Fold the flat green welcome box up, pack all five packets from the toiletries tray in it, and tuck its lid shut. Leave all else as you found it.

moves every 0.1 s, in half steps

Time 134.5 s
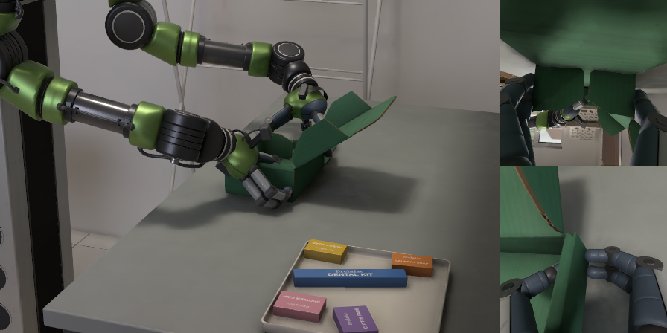C520 R524635579577564499484518403012t500481628i512510629m488510628e397575576 L527630630473556422594499467126t500575644i512432644m488429648e442578679

R498512499498498491500
R498514499499496489500
R498514499500496487500t500514491i500490495m500490496
R498516499498496487500
R498518499498496487500
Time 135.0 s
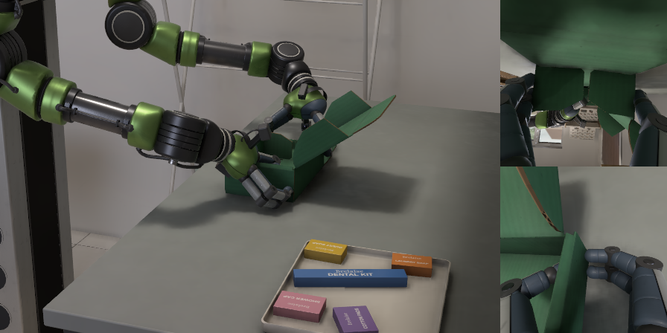C520 R524635579578563497483517403012t500481628i512510629m488510628e397575576 L527630630473556421594498467126t500575644i512432644m488430648e442578679

R498518501496496484500
R498520501
R498522501498496485500
R496524501502496486500
R496528501506496485500
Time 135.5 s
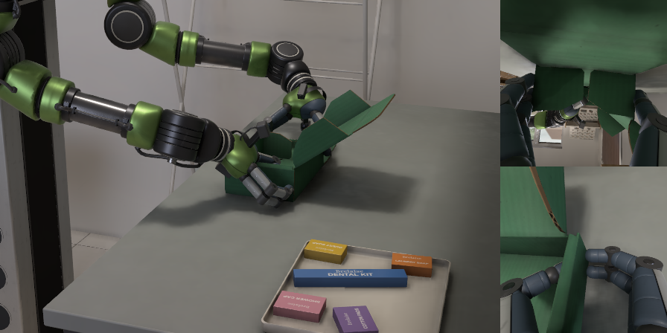C520 R524635579580560494484512402010t500483628i512510630m488510629e396575575 L527630630474556421594498467126t500575644i512432644m488430648e442578679

R496530501508496486500
R494534500508498488500
hold
R491538502509496490500
R491538502
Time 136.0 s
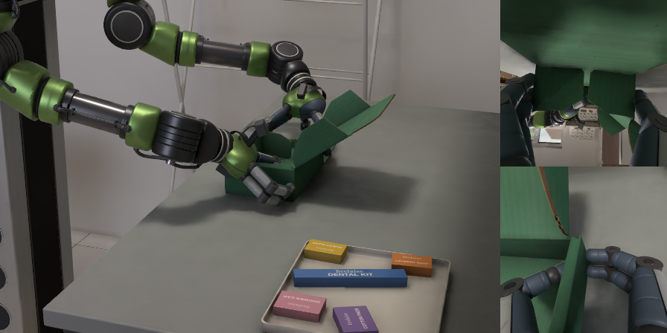C520 R525634579583556493485510402009t500484627i512511630m488510629e396575575 L527630630474556421594498467126t500575644i512432644m488430648e442578679

Li500521504m500505502
hold
hold
R489542501512498495500
R489544501509500497500
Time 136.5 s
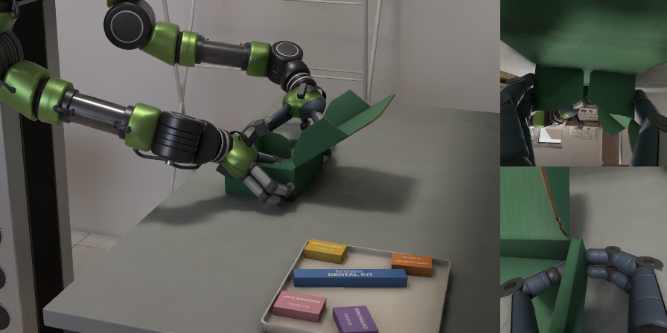C520 R525634579583555493485510402008t500485626i512511630m488510629e396575575 L527630630474556421594498467126t500575644i512432645m488429648e442578679

R489544501509502497500
R489544501507502496500
R489544501507502496500
R487544502507502498500t500508495i500490494m500491495
R487544502507504498500
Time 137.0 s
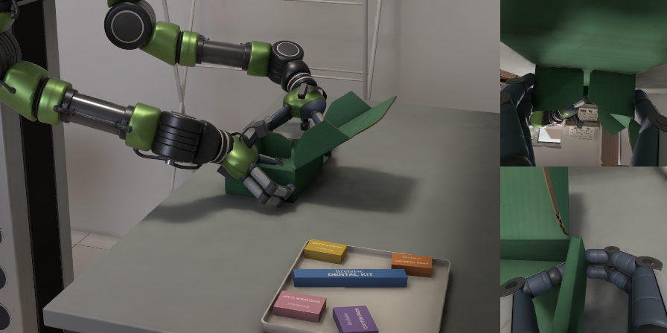C520 R525635578583555488480508402006t500487625i512510629m488509628e396575574 L527630630473556421594499467126t500575644i512432645m488429648e442578679

R487544502
R487542502507502498500
R487540502504502499500
Rt500510495i500489495m500490496
R489538503505500497500
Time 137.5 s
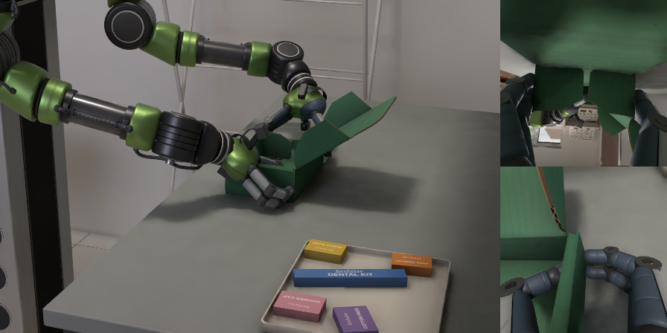C520 R525636578581556486478508403006t500486625i512509628m488509628e396575573 L527630630473556422594499467126t500575644i512432645m488429648e442578679

hold
hold
hold
R490530505508498502500
R491522503510498507500
R491514503513498512500
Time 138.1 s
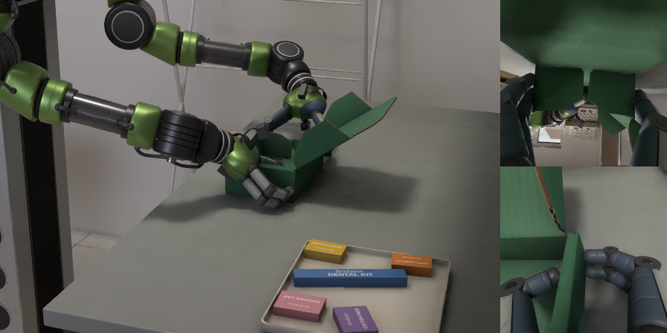C520 R525636578580559486476509403006t500486626i512508629m488508629e396575573 L527630630473556422594499467126t500575644i512432645m488429648e442578679

R491508503509494511500
R491504503511492512500
R491502503514486508500
R493500504518480503500
R495500503520478497500
